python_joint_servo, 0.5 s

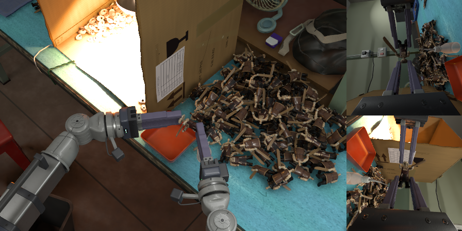R joints 11 19 31 89 -45 0, 690 -128 197, 84 55 -1, 0 1 100, 29. L joints -3 52 75 90 -54 0, 705 -59 198, 54 -84 0, 0 1 -100, 18. Torso joints 460. Camera 177 -300 1045, 51 24 -82, 42 -91 -1
right.servo_j([0.197, 0.019, 0.031, 1.561, -0.778, 0.001])
right.gripper.move(0.029)
left.servo_j([-0.054, 0.052, 0.075, 1.565, -0.945, -0.004])
left.gripper.move(0.018)
torso.move(0.460)

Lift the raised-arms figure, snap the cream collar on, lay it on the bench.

right.servo_j([0.181, 0.019, 0.031, 1.561, -0.765, 0.001])
right.gripper.move(0.000)
left.servo_j([-0.068, 0.052, 0.075, 1.563, -0.936, -0.003])
left.gripper.move(0.000)
